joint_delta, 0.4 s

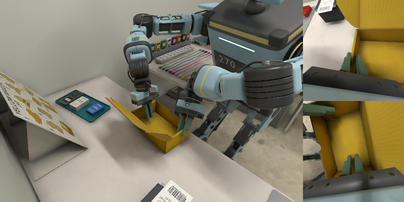R joints 116 28 -104 93 101 -62 -40, 515 -65 856, -5 31 -95, 99 17 0, 9. L joints 123 8 -120 117 57 -97 116, 454 83 857, 58 36 -73, 14 -93 -34, 17. Torso joints 405. Base. Camera 817 441 1380, -42 -68 -60, -86 51 3

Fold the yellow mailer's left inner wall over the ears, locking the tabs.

R538376522433538485573498 L499496499498501497500491 B500500500
